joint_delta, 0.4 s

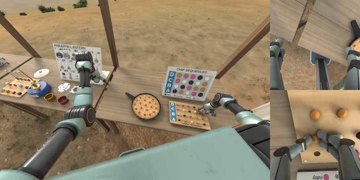R joints -10 58 58 68 -65 -96, 304 -676 39, 0 0 -100, 41 91 0, 12, tips 0 -16 145, 12 13 146, -12 14 146. L joints 49 -10 65 -7 -114 95, 628 150 267, 0 0 -100, 0 -100 0, 126, tips 0 75 145, 12 -74 147, -12 -74 147. Torso joints 859. Base. Camera 127 -20 793, 59 -14 -79, -23 -97 0

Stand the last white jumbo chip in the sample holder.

R487511514511501509504t500498500i500502500m500502500 L500500501500500500500 B500500500
